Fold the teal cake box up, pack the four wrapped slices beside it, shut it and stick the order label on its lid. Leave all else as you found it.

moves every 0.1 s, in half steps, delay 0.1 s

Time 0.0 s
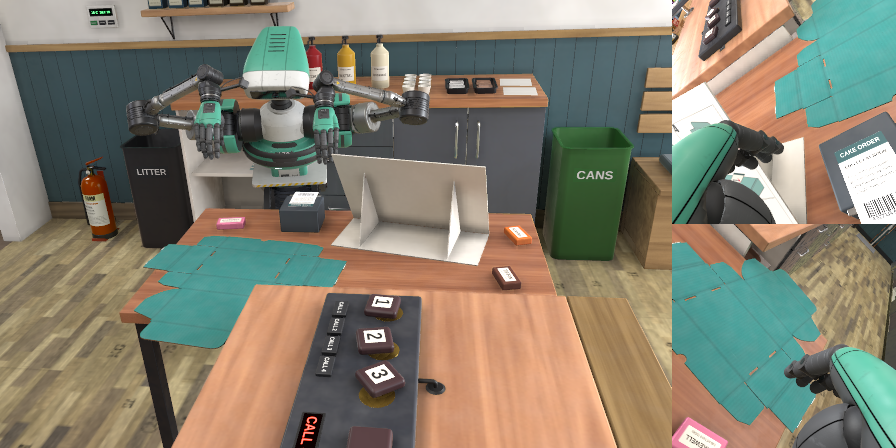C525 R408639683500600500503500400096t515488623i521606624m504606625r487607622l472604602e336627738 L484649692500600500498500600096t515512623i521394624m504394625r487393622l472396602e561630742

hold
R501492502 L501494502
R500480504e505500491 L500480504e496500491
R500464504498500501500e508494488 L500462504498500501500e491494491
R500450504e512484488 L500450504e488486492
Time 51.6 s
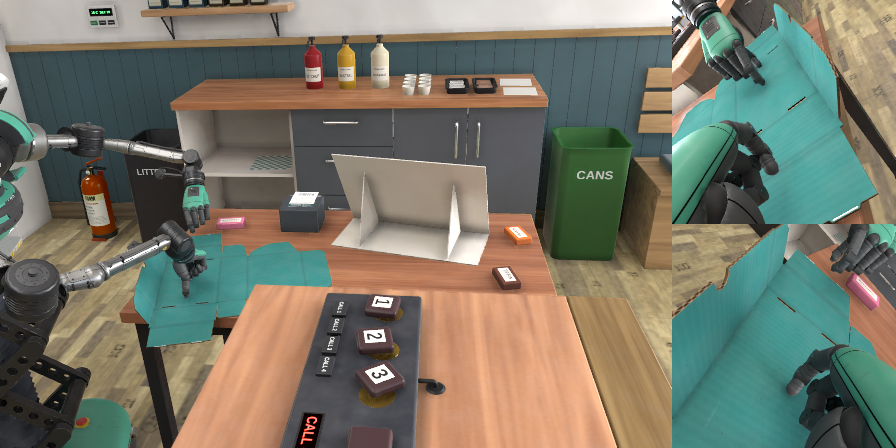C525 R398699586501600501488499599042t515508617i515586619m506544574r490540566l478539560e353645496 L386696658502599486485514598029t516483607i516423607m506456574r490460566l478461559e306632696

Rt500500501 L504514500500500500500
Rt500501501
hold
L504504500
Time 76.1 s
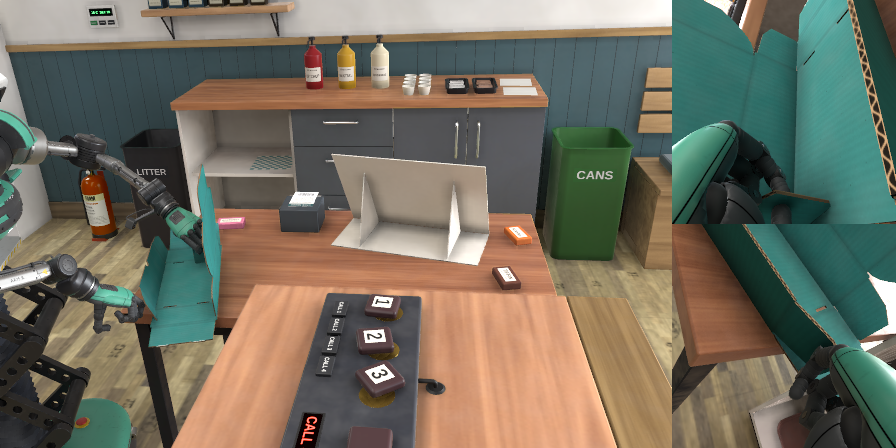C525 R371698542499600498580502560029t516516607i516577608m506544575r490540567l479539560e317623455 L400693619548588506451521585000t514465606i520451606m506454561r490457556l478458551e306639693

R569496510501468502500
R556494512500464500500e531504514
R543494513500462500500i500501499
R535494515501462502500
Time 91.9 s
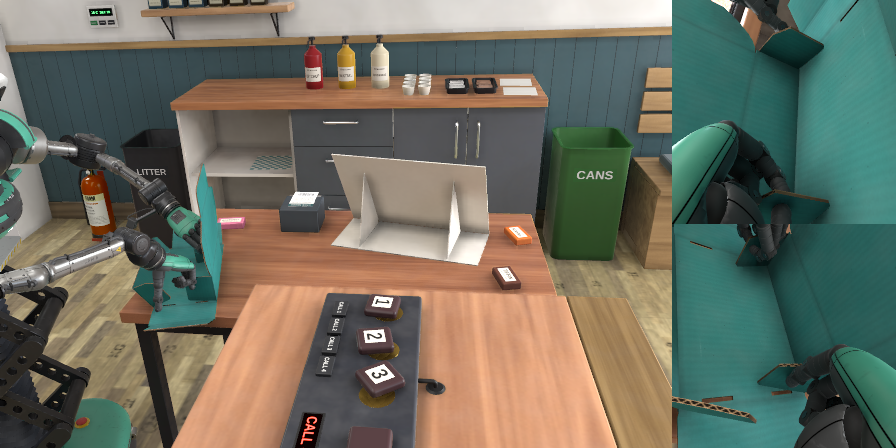C525 R399688558500600500551500586068t515488623i515599626m506544575r490540567l479539560e340628470 L401693620548588506451521584000t514465606i520451606m506454561r490457556l478458551e306639693

Ri500512495 L498548505
Ri500513495 L498546505
hold
Ri500514494 L498544505
Ri501515494
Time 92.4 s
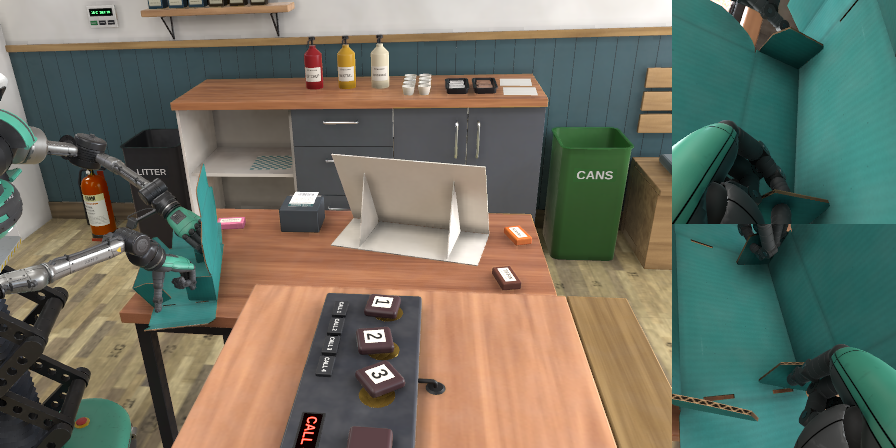C525 R399689558500600499551501586069t515488623i515601625m506544575r490540567l479539560e340628470 L401693620548588506451521584000t514465606i520451606m506454561r490457556l478458551e306639693

R506498504502502499500i501515493
R500494491501514502500i501516493 L497542503
R494490478499528503500
R495490469497536503500i501511495
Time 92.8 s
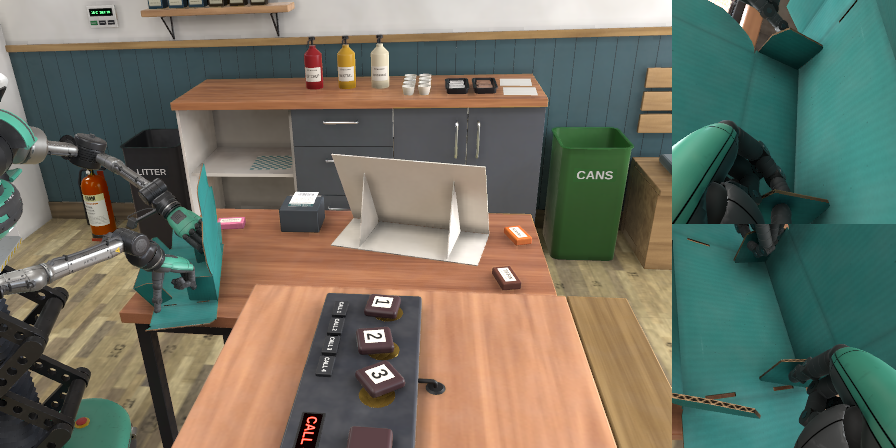C525 R399688557499600499555501584072t515488623i515607623m506544575r490540567l479539560e339628469 L401693620548588507450521584000t514465606i520451606m506454561r490457556l478458551e306639693

R493492466497536503500i500499500
R495490465497536503500i500494503
R497490464496538506500i500492503
R500490467496538506500
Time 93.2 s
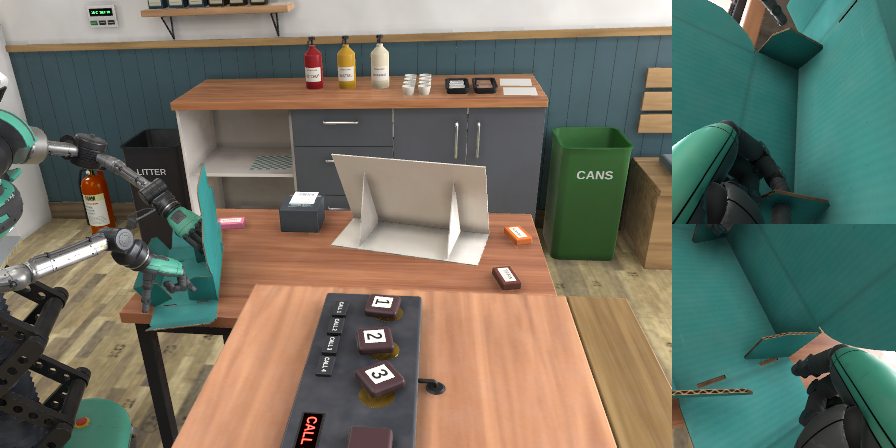C525 R397686550497600498575503566073t515488623i515609622m506544575r490540567l479539560e334626465 L401693620548588507450521584000t514465606i520451606m506454561r490457556l478458551e306639693

R501490469498536505500
R504490465498536505500
R504492461497536508500
R506494451499536507500
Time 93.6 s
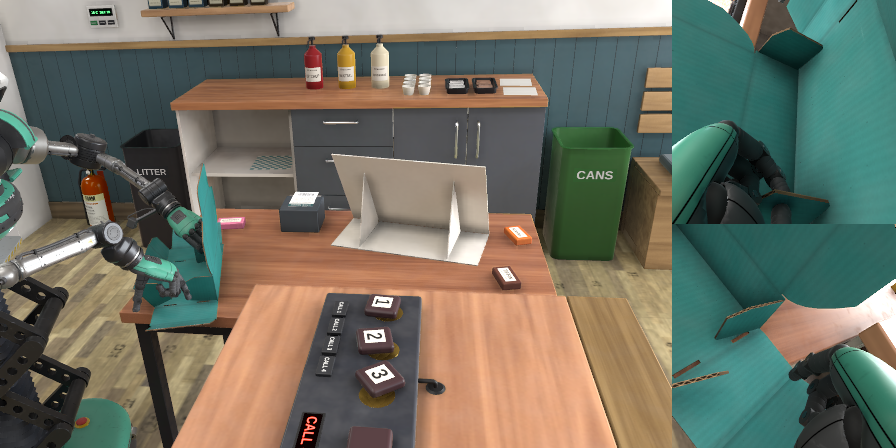C525 R396683543493600498590507543072t515488623i516606623m506544575r490540567l479539560e331624462 L401693620548588506450521584000t514465606i520451606m506454561r490457556l478458551e306639693

R506500442502534508500
R504508432506528508500
R504520432508522507500
R506540451510514507500
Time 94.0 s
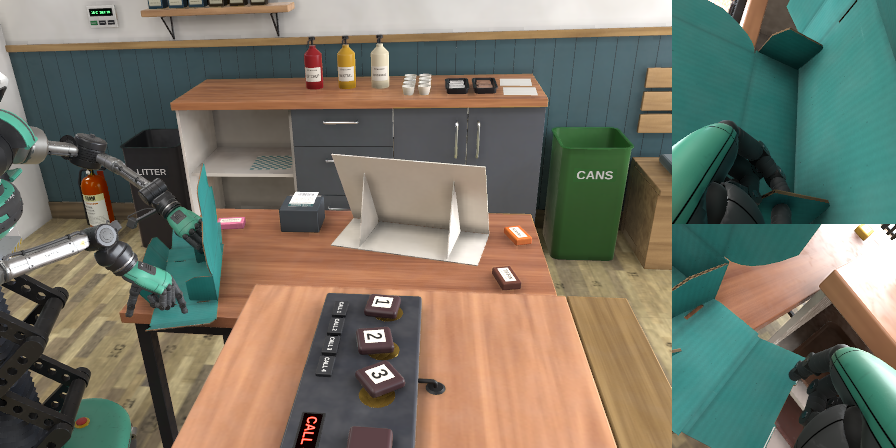C525 R396682530487599502597512520072t515488623i516606623m506544575r490540567l479539560e325621458 L401693620548588506450521584000t514465606i520451606m506454561r490457556l478458551e306639693

R506558475511506506500
R505560497514502502500
R502550514518500501500
R501530535523500503500
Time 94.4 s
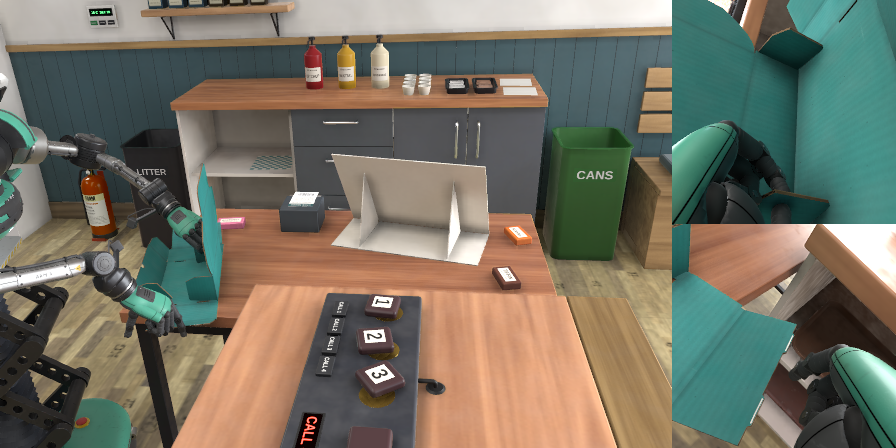C525 R396692524484598512598514515072t515488623i516606623m506544575r490540567l479539560e321621456 L401693620548588506450521584000t514465606i520451606m506454561r490457556l478458551e306639693

R498512549528500505500
R498500554530500504500
R495498557528498505500i502500501
R494496553520496504500i504499501
